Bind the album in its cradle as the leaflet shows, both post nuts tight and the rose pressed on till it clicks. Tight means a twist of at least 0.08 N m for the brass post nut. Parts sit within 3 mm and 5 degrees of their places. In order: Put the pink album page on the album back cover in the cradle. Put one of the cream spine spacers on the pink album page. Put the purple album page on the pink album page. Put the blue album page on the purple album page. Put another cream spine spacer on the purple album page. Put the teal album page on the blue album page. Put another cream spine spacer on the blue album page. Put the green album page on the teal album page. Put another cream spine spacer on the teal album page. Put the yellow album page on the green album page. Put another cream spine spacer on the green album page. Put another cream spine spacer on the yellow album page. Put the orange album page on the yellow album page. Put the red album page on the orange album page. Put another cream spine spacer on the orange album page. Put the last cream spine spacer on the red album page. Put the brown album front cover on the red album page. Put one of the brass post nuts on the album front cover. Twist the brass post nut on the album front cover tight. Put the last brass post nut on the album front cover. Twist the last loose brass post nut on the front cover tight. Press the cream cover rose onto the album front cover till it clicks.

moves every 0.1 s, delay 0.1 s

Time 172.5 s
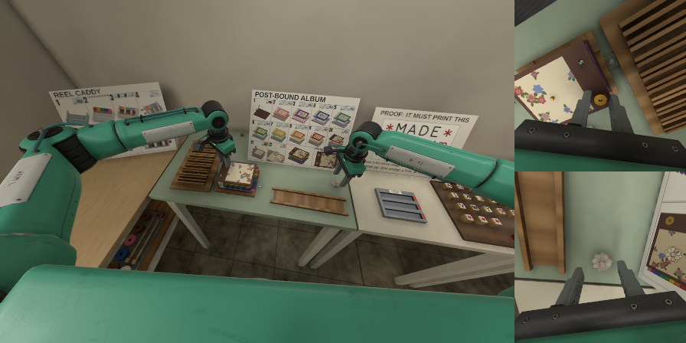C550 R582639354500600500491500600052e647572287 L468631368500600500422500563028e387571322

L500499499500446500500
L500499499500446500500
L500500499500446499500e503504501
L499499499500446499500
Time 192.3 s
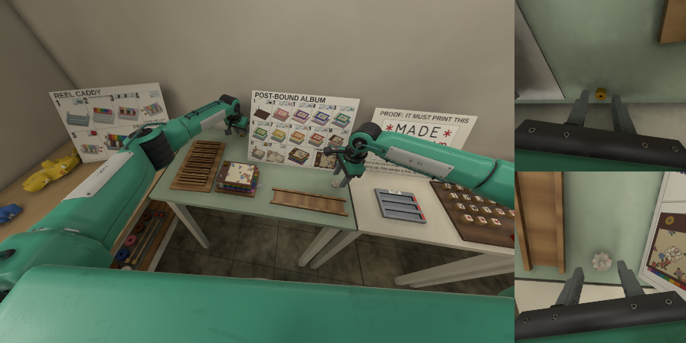C550 R582640353500600500491500600052e647572287 L479646434515593532409500541034e428581334

hold
L499498499
L499499499501500500479
hold
hold
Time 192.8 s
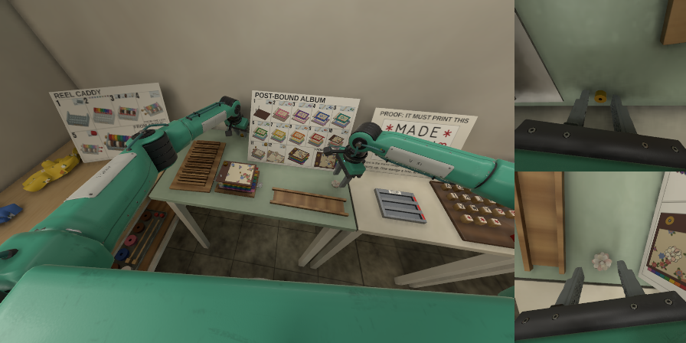C550 R582640353500600500491500600052e647572287 L479648435515593533409500541030e430582334

hold
L498497498
L497487494
L494475489500499499500
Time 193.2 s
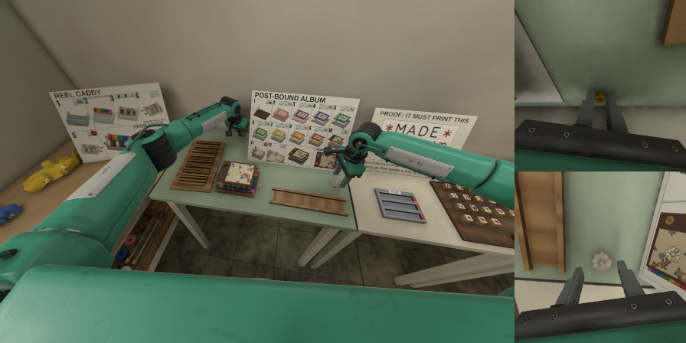C550 R582640353500600500491500600052e647572287 L479648435515593533409500541018e429582334

L490466480500497499500e466484498
L486465470499494500500
L482472462499489500500
L480482456499485500500
